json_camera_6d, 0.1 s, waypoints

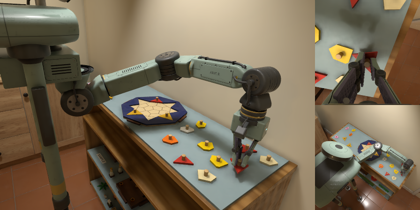R 250 163 627, -4 91 41, 76 30 -58, 11. Base. Camera 457, 5 -91 -41
{"arm": {"position": [0.250, 0.163, 0.627], "rotation": [0.649, -0.284, 0.705, 0.759, 0.296, -0.580], "gripper": 0.011}, "base": [0.000, 0.000, 0.000]}

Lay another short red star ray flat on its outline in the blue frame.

{"arm": {"position": [0.245, 0.146, 0.636], "rotation": [0.658, -0.275, 0.701, 0.751, 0.303, -0.586], "gripper": 0.000}, "base": [0.000, 0.000, 0.000]}
